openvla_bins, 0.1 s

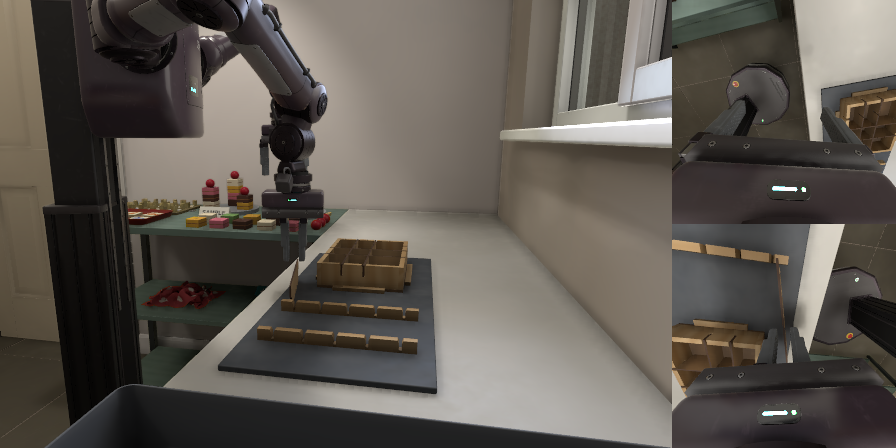R -79 57 838, 0 98 20, -100 0 -1, 18. L -136 -137 1168, -1 98 19, 89 9 -45, 110. Base. Camera 301, 0 -98 -19

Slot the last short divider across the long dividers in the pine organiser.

128 130 128 128 128 128 42 128 128 128 128 128 128 255 128 128 128
